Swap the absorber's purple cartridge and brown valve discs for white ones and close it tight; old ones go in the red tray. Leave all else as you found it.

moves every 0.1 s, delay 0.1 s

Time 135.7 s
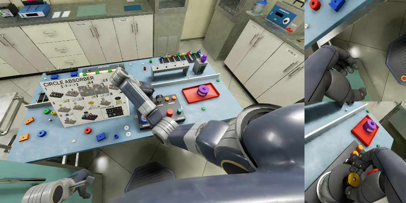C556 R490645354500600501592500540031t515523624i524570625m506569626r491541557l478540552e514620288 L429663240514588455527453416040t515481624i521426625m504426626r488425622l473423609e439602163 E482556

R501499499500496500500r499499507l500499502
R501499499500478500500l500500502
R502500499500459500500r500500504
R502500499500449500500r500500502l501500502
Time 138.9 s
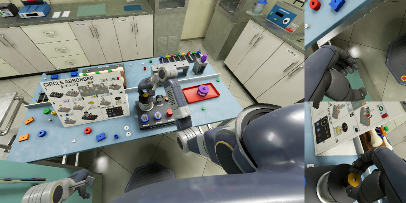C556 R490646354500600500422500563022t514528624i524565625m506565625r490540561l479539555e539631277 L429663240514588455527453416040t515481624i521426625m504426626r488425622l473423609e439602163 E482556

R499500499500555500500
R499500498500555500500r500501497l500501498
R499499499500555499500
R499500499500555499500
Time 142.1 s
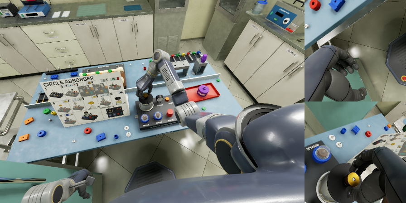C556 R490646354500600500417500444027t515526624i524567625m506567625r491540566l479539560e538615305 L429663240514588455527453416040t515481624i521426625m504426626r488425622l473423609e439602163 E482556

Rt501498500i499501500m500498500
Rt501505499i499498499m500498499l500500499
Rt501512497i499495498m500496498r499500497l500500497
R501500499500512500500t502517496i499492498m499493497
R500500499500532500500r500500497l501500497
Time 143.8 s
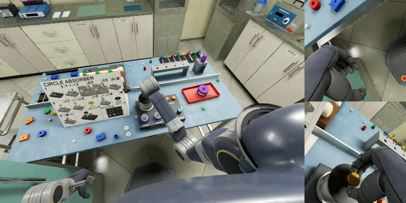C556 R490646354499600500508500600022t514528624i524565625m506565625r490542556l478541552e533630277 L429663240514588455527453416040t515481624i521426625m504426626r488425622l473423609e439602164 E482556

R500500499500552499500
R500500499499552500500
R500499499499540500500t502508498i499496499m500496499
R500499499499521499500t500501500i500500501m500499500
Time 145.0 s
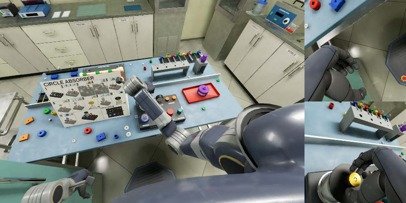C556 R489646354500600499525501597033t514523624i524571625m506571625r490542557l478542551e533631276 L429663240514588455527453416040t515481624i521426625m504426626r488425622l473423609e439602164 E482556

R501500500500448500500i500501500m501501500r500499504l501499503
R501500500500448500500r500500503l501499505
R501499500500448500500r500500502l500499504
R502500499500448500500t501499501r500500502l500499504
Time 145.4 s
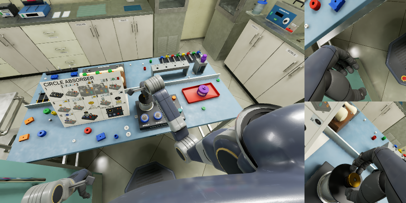C556 R490646354500600500450500586035t514522624i524572625m506572625r490540562l479540557e539632275 L429663240514588455527453416040t515481624i521426625m504426626r488425622l473423609e439602164 E482556

R502500500500448501500r500500502l500500502
R501500500500448501500r500500502
R501499499500448500500r500500502
R501499499500448500500r500500502
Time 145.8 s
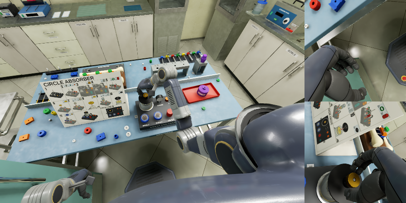C556 R490646354500600500403500526036t515521625i524572625m507572625r490540565l478539559e539627288 L429663240514588455527453416040t515481624i521426625m504426626r488425622l473423609e439602164 E482556

R501499499500448500500
R501499499500448500500
R501499499500460500500t500506500i499495500m500495500
hold
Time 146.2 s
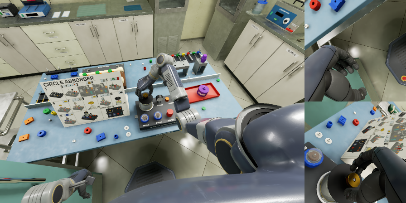C556 R490646354500600500412500452036t515521625i524572625m507572625r490540566l478539559e538616304 L429663240514588455527453416040t515481624i521426625m504426626r488425622l473423609e439602163 E482556

Rt500506500i500495500m500495500
R500499499500502501500t500506500i500495500m500495500
R500499499500514501500t500501499i500495500m500495500
R500500499500533500500t500503499i500499500m500499500
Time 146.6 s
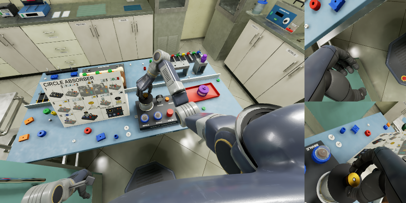C556 R490646354500600500415500448025t515526625i524566626m507566626r490540566l478539559e538617303 L429663240514588455527453416040t515481624i521426625m504426626r488425622l473423609e439602163 E482556

R501500499500546499500t501511497i499497499m500497498r500500499l501500499
R501500498500551500500t502518496i499495498m499495497r500500497l501500497
R500500498500551500500t503520494i499492497m499492496
R500499498500550500500r500500497l501500497
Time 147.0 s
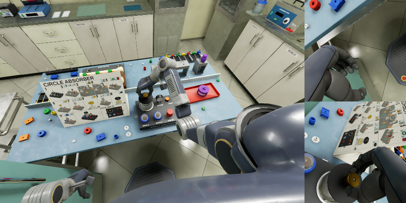C556 R490646354500600500401500514023t514528624i524566625m506566625r490540564l479540558e539627287 L429663240514588455527453416040t515481624i521426625m504426626r488425622l473423609e439602163 E482556

R499499499500551500500t504518495r500500497
R499499499501551500500i498491498m500491497r500500497l500500498
R499499498501550500500r500500497l500500498
R499499499500550500500
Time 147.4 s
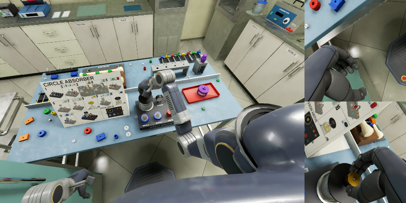C556 R490646354500600500438500578023t515528624i524566625m506566625r490540561l479540555e539632274 L429663240514588455527453416040t515481624i521426625m504426626r488425622l473423609e439602163 E482556

R498500499500551500500i499490497r500501497l500501498
R498500499500551499500
R499499499500551499500
R499499499500551499500m500492497r500501499l500501499
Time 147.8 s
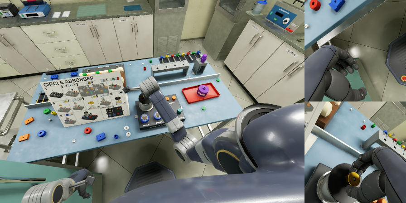C556 R490646354499600500509500600023t515528624i524566625m506565625r490541558l479541552e533631277 L429663240514588455527453416040t515481624i521426625m504426626r488425622l473423609e439602164 E482556

R499499500500551499500
R499499500500551499500
R499499500500540499500t501509498i499495499m500496499
R499499500500521499500t501500500i500501500m499500500
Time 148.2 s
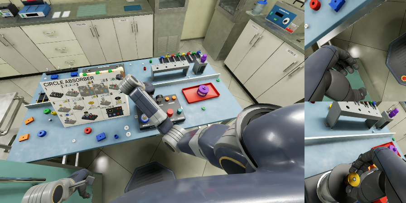C556 R490646354500600501574500567023t514528624i524566625m506566625r490542557l478541552e520624285 L429663240514588455527453416040t515481624i521426625m504426626r488425622l473423609e439602164 E482556

R500499499499507500500t501499500i500502500m500501500
R500499499499502500500t501498500i500503500m500502500
R500499499499490500500t501497500i500504500m500503500
R500500499500468500500t501494500i500504500m500505500r500499502l500499502
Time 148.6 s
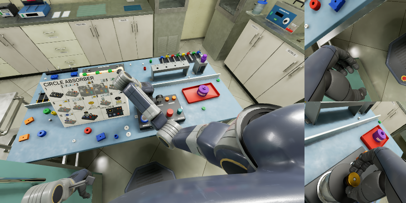C556 R490646354500600500581500559028t514526625i524569625m506568626r490542557l478541552e520624285 L429663240514588455527453416040t515481624i521426625m504426626r488425622l473423609e439602163 E482556

R501500499500453500500t500496500r500499504l500498504
R502499498500449500500l500499503
R502499498500448500500r499501504
R502500499500448500500r499500504l500500502
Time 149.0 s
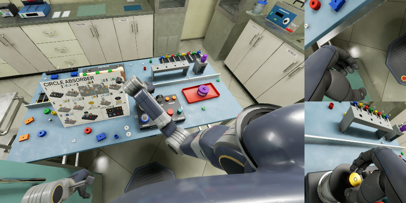C556 R489646354500600499525501597036t515521625i524572625m506573626r490541561l478540555e533630277 L429663240514588455527453416040t515481624i521426625m504426626r488425622l473423609e439602164 E482556

R501500500501448500500r500501503
R501500500501448500500r500500502
R501500499500448500500r500500502l501500502
R502500499500448500500
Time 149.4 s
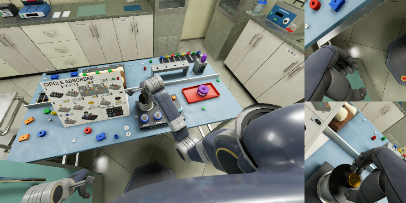C556 R490646354501600500450500587037t515521625i524572625m506573626r490541564l478540557e539632275 L429663240514588455527453416040t515481624i521426625m504426626r488425622l473423609e439602164 E482556

R501499500500448501500r500499501
R501499500499448501500l500500501
R501499500500447500500l500499501
R501500499500447500500
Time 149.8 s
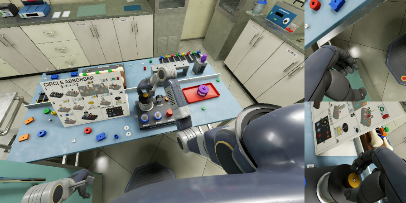C556 R490646354500600500404500526037t515521625i524572625m506573626r490540566l479540559e539627289 L429663240514588455527453416040t515481624i521426625m504426626r488425622l473423609e439602164 E482556

R501500499500448500500
R501499499500448500500
R501498499500460500500t500506500i500495500m500494500
hold
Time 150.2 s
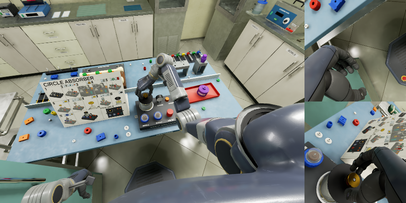C556 R490646354500600500413500452036t515521625i524572625m506573626r490540566l478539559e538616305 L429663240514588455527453416040t515481624i521426625m504426626r488425622l473423609e439602163 E482556

Rt500505500i500495500m500494500
Rt500500499i500495500m500494500
Ri500495500m500494500
Rt501501500i500499500m500499499
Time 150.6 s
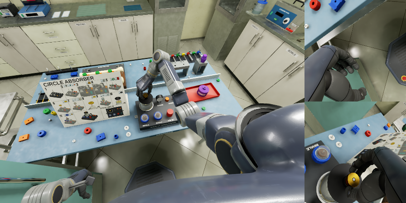C556 R490646354500600500417500445026t514525624i524566626m506565626r490540566l478539559e538616305 L429663240514588455527453416040t515481624i521426625m504426626r488425622l473423609e439602163 E482556

Rt501509499i499498499m500497498r500500499
R501500500500512500500t501516497i499496498m500495497r500500497l501500498
R501500499500532500500t502519495i499493498m500492497
R501500498500546500500i499492498r500500497l501501497
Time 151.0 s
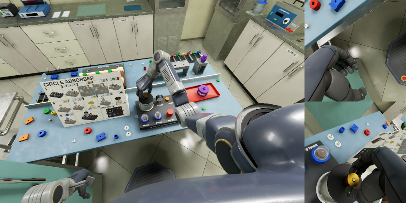C556 R490646354500600500410500457023t515527624i524565625m506565625r490540564l479539558e539620300 L429663240514588455527453416040t515481624i521426625m504426626r488425622l473423609e439602163 E482556

R500500498500550500500m500492497r500500497
R500500498500551500500m500491497r500500497l501500498
R500500498501551500500r500500497l500500498
R500500499501551500500
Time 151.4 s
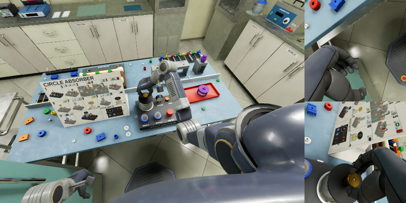C556 R490646354500600500405500530022t513527624i524565625m506565625r490540561l479539555e540629283 L429663240514588455527453416040t515481624i521426625m504426626r488425622l473423609e439602163 E482556

R500500498500551500500r500501497l500500498
R500500498500551500500
R499500499500550500500r500501498l500501498
R499500499500550499500
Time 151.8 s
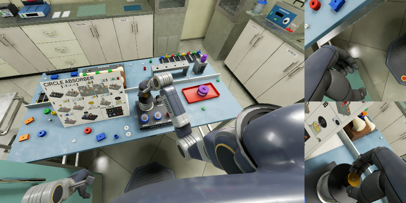C556 R490646354499600500452500588022t514528624i524565625m506565625r490541558l479540553e539632274 L429663240514588455527453416040t515481624i521426625m504426626r488425622l473423609e439602163 E482556

R499500499500551499500
R499500499500551499500r500501499l500501499
R499500499500551499500
R499500499500552499500
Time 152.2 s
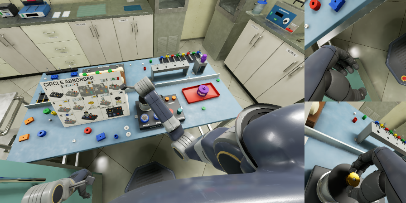C556 R490646354499600500526500597022t514528624i524565625m506565625r490541557l478541552e530629279 L429663240514588455527453416040t515481624i521426625m504426626r488425622l473423609e439602164 E482556

R499500500500552499500t504516496i498492498r499502499
R500500499500540499500t502508498i499496499m500495498r500501500
R500500499500520500500t500501500i501500500m500499500r500499500
R500500499499507500500t500499500i500502500m500501500
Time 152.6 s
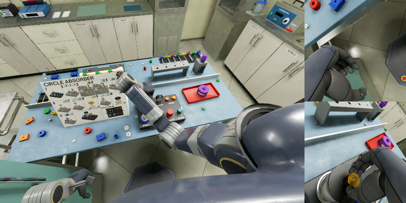C556 R490646354500600501579500561023t514527624i524565625m506565625r490543556l478541551e520624285 L429663240514588455527453416040t515481624i521426625m504426626r488425622l473423609e439602164 E482556

R500500499499503500500t500497500i500503500m500503500
R500500499500490500500t501496500i500504500m500504500
R500499499500468500500t501495500i500505500m500506500r500499502l500499501
R501499499500453500500t501497500m500506499r500499504l501497503
